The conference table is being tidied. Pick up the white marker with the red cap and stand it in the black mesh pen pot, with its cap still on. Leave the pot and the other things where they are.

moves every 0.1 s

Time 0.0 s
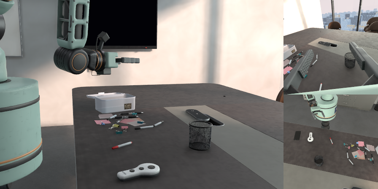C510 R489515511565507576576490436080e450417457

R500500500500500500489
R498511509497501503500
R494529523493501508478
R490545536489502513500
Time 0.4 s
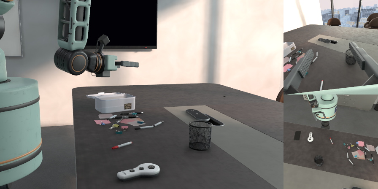C510 R488521516565514575576491435076e452418460

R489552540487503515466
R489554539486503515500e517516541
R489555537486503515490e516518542
R489557535486503516500e515520543
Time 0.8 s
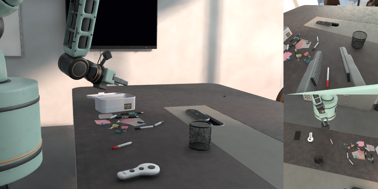C510 R485541530563538568575494434036e459424474

R489558532486504516500e514521545
R490551526488503514500
R493539517491503510500
R495528511494502507500
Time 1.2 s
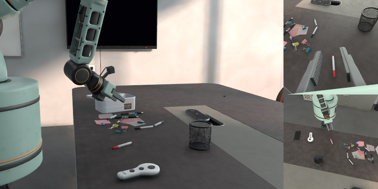C510 R482557538558555560573497432036e463432488

R496524507495502506500
R496524507495501507500e495506538
R497525507494501507500e484504565
R496528508494501507500e474506586
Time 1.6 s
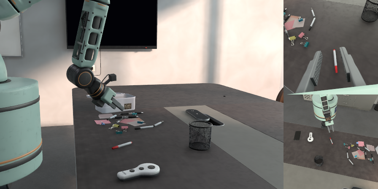C510 R480567541554564555572499431036e462435501

R497531508493502507500e470513587
R497533506493503507500e470519578
R497537505492503508500e473525567
R496548503491503510500e480534555
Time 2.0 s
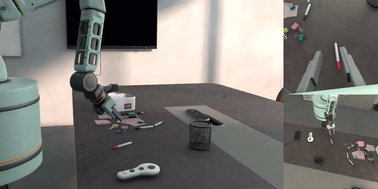C510 R479580544548574547570499429036e452441529

R497549502491503510500e488534540
R498533500494502507500e495523521
hold
R500501499
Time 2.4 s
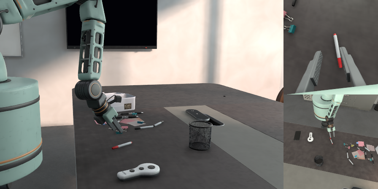C510 R478590544543580541569500428036e449450539

hold
R500500500
R499507496500501500493
R499521488
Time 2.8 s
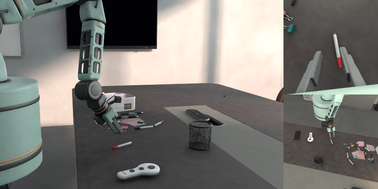C510 R478591544543580541569500427036e449450539

R500533483500501500485
R501536486
R500531492500500500500e507535505
R500524497e498528512
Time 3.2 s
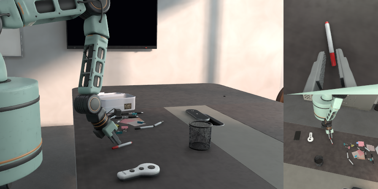C510 R478603539544580541568500427021e454463540

R500517499e494519514
R500510500e494512511
Re496506506
hold
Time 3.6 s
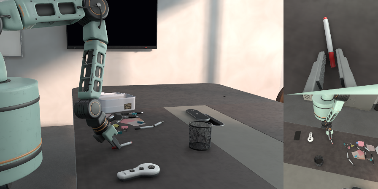C510 R478607539544580541568500427021e452469543

hold
R500502499499500501490
R500502499499500501490
R500502499499500500490
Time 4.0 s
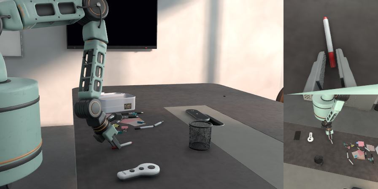C510 R478607539543580541568500427021e452469544

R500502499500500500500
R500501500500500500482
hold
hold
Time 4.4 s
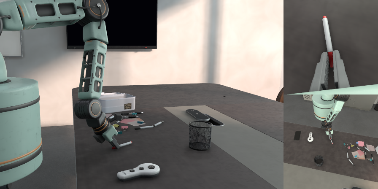C510 R478608539543581540568500427009e452469544

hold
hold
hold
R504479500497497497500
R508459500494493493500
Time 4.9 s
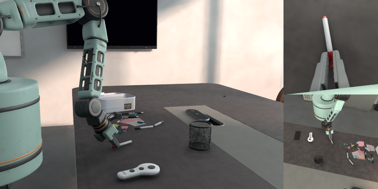C510 R479604539544580540570497428008e451468544

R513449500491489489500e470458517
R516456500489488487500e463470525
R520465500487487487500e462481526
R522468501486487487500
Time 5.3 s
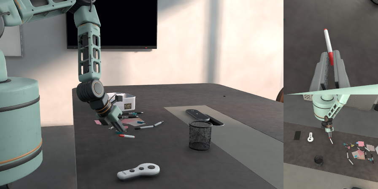C510 R485589539550579536578477441008e440456551

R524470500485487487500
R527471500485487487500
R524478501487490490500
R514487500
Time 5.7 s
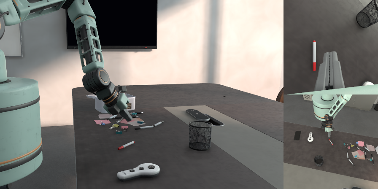C510 R493580539556577531581459458000e430451556

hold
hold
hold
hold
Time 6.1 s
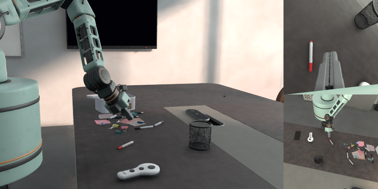C510 R494579539557577530580456460000e429451557

R492504500506501504535
R485507499511503507500
R480511499515504510500
R479512499516504511500
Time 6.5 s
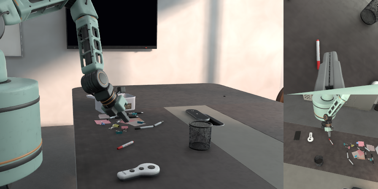C510 R490581539552577536582466453000e434450553

R481513500515504512500
R483514500514504513500
R487517501513504514500
R490519501512504514500
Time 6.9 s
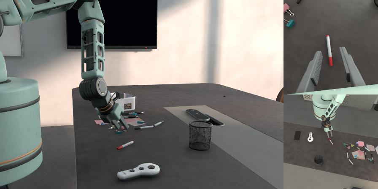C510 R483587539541577549582491444035e445453545

R495514501509503510500
R497506500
R498501500501500502500
hold
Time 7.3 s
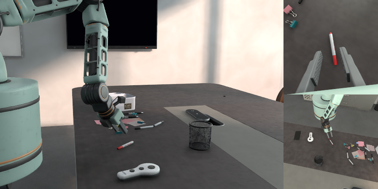C510 R482590539537577552582500442035e450455541

hold
R501516499500500500493
R501532498500500500485
R500541498
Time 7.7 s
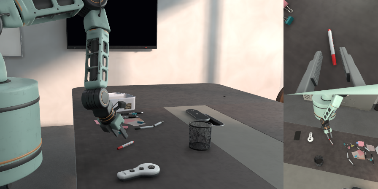C510 R483597539536577552582500442035e452460541

R500535499
R499526500
R500519499
R501512499
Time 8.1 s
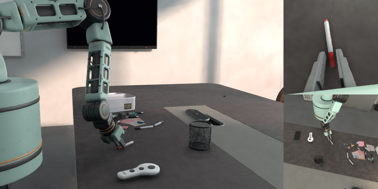C510 R483605539537577552582500442020e454471542

R500506499
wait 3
R499501500500500500490
R499501500500500500490
R499501500500500500490
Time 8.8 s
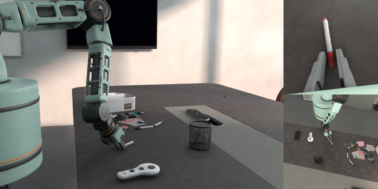C510 R483607539537577552582500442020e454473542

hold
hold
R501500500500500500490
hold
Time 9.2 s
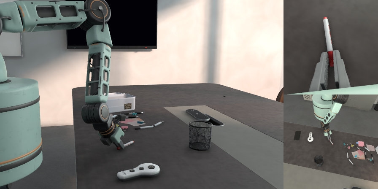C510 R482607539537577552582500442010e454473542

hold
hold
hold
hold
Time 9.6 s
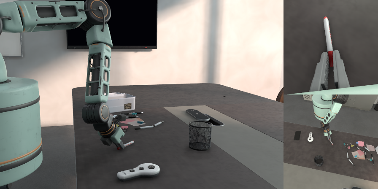C510 R483607539537577552582500442009e454473542

hold
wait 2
R503479501497497496500
R507459501495494492500
R511450501492490488500
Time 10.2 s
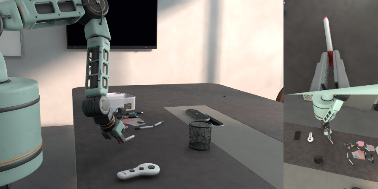C510 R484601539539577551583495445009e452468543

R513458500490488487500
R517467501489487486500
R519471501488487486500
R521472501488487485500
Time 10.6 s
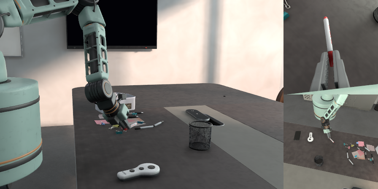C510 R490586539544576547588472462009e443457548

R523473501488487486500
R525474502487487486500
R527475501487487487500
R528477501486488487500
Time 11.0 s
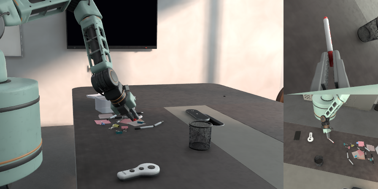C510 R499577540550575543586453483009e436453553

R530477501486488487500
R531479502486488487500
R532480501485488488500
R533482500485488489500
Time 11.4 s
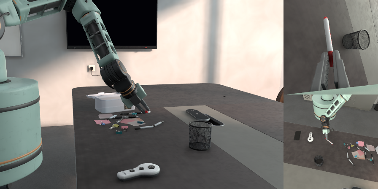C510 R510570540555575537579439506009e431452556

R534482501484488489500
R534483501484488490500
R535484501484488490500
R535485500483488490500
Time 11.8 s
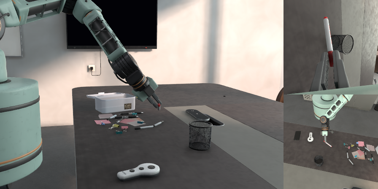C510 R521565541559574532570433527009e428454559

R536486500483488490500
R536488500483488491500
R535489501483488492500
R535490500482488493500
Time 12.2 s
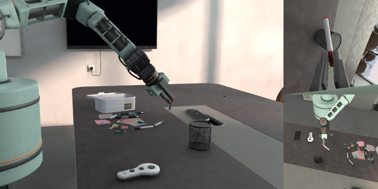C510 R534560541563574526556435551009e429460560

R534491500482488493500
R534491500482488493500
R532493499482488494500
R532494499482488494500
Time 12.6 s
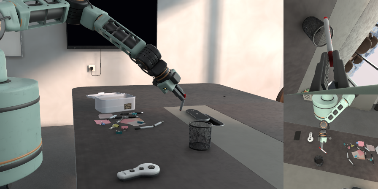C510 R548557541565574518540447574009e431465560

R530495500482488495500
R529496500481488495500
R527497500481488496500
R526498499481488497500
